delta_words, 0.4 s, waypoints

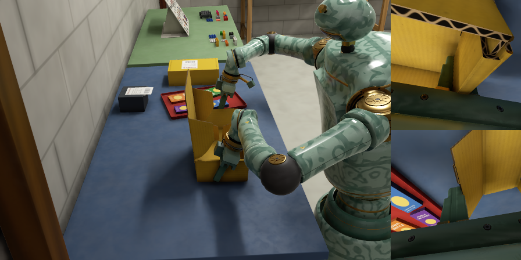R 69 696 1392, -28 96 1, -3 0 -100, 0. L 35 746 1010, -41 91 1, -3 0 -100, 10. Base. Camera 768, -2 50 87, 100 5 0

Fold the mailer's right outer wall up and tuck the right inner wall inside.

R up 49 near 52 tipleft 9 open 34 L left 1 down 6 tipleft 1 close 1 B500500500
